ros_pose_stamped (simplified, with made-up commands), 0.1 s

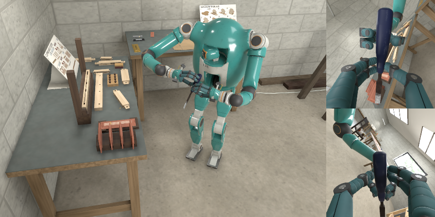R 457 1 1012, 3 100 -5, 47 3 88, 33, tips 0 -25 145, 12 25 146, -12 25 146. L 506 11 985, 1 -100 1, -50 -1 -86, 12, tips 0 15 145, 12 -14 146, -12 -13 146. Base. Camera 1679 409 1703, -73 -37 -57, -46 89 1
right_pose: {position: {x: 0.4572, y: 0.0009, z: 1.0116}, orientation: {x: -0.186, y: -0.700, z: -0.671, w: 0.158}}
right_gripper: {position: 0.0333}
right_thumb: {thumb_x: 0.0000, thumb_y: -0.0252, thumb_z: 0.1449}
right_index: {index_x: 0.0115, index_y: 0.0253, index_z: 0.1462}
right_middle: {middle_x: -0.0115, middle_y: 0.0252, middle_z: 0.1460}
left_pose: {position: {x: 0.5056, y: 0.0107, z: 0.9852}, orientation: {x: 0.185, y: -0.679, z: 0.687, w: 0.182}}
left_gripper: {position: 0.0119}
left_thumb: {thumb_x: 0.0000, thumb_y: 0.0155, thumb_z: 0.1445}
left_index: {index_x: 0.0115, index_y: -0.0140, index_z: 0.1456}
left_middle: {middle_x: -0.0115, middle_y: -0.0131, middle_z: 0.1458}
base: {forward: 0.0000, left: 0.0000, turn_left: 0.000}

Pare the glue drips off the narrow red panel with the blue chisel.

right_pose: {position: {x: 0.4568, y: -0.0030, z: 1.0119}, orientation: {x: -0.178, y: -0.700, z: -0.672, w: 0.164}}
right_gripper: {position: 0.0266}
right_thumb: {thumb_x: 0.0000, thumb_y: -0.0231, thumb_z: 0.1442}
right_index: {index_x: 0.0115, index_y: 0.0230, index_z: 0.1461}
right_middle: {middle_x: -0.0115, middle_y: 0.0228, middle_z: 0.1458}
left_pose: {position: {x: 0.5055, y: 0.0107, z: 0.9855}, orientation: {x: 0.186, y: -0.679, z: 0.687, w: 0.183}}
left_gripper: {position: 0.0000}
left_thumb: {thumb_x: 0.0000, thumb_y: -0.0088, thumb_z: 0.1324}
left_index: {index_x: 0.0115, index_y: 0.0084, index_z: 0.1341}
left_middle: {middle_x: -0.0115, middle_y: 0.0068, middle_z: 0.1368}
base: {forward: 0.0001, left: -0.0001, turn_left: 0.000}
